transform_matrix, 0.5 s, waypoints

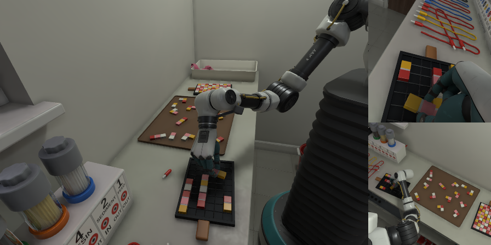R 567 -214 55, -11 26 -96, 89 46 2, 8, tips 15 30 125, 15 61 126, 7 45 63, -10 43 55, -22 42 51. Base. Camera 875 115 526, -45 -72 -53, -82 56 -7
matrix: -0.447 0.888 -0.107 0.567 0.851 0.459 0.256 -0.214 0.276 0.024 -0.961 0.055; gripper: 0.008; thumb: 0.015 0.030 0.125; index: 0.015 0.061 0.126; middle: 0.007 0.045 0.063; ring: -0.010 0.043 0.055; little: -0.022 0.042 0.051
base: 0.000 0.000 0.000

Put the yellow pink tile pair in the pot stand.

matrix: -0.665 0.727 -0.173 0.588 0.694 0.686 0.217 -0.163 0.277 0.025 -0.961 0.048; gripper: 0.000; thumb: 0.016 0.042 0.121; index: 0.017 0.049 0.122; middle: 0.006 0.045 0.063; ring: -0.010 0.043 0.056; little: -0.021 0.041 0.052
